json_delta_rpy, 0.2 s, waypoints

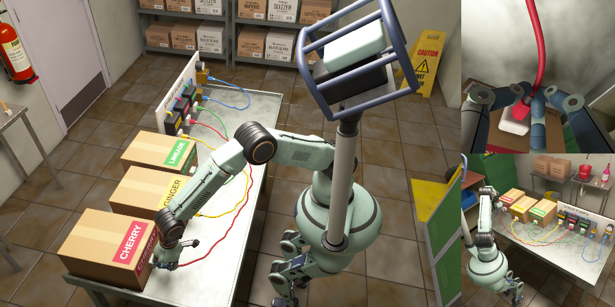R 408 476 59, 13 7 -99, -14 99 5, 2, tips 0 -17 145, 1 2 146, -7 4 142. Base. Camera -22 929 1154, 28 -67 -69, -92 -39 0

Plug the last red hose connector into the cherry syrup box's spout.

{"arm": {"position": {"x": -0.5, "y": -0.1, "z": -1.0}, "rotation": {"roll": 0.2, "pitch": -0.3, "yaw": 0.3}, "grip": 0.19, "thumb": {"thumb_x": 0.0, "thumb_y": 26.7, "thumb_z": -16.8}, "index": {"index_x": -32.0, "index_y": -20.0, "index_z": -34.0}, "middle": {"middle_x": 24.5, "middle_y": -14.8, "middle_z": -21.6}}, "base": {"forward": 0.1, "left": 0.0, "turn_left": 0.0}}
